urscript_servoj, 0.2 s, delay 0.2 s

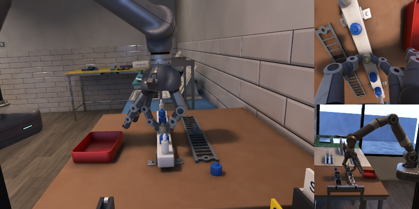R joints -16 28 9 97 -23 66 -173, 578 212 69, -1 -1 -100, -100 -2 1, 18, tips 0 -22 175, 30 107 171, 0 19 178, -30 107 170. Torso joints 707. Camera 799 -387 296, -36 90 -25, 93 35 -5
servoj([-0.2722, 0.4897, 0.1534, 1.6889, -0.4026, 1.1449, -3.0151])
rq_move(224)
set_thumb([0.000, -0.022, 0.175])
set_index([0.030, 0.107, 0.171])
set_middle([0.000, 0.019, 0.178])
set_ring([-0.030, 0.107, 0.170])
set_torso([0.707])

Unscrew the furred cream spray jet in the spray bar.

servoj([-0.1421, 0.5007, 0.3217, 1.6887, -0.4942, 1.1543, -3.0192])
rq_move(250)
set_thumb([0.000, 0.006, 0.161])
set_index([0.030, 0.107, 0.170])
set_middle([0.000, -0.026, 0.151])
set_ring([-0.030, 0.106, 0.170])
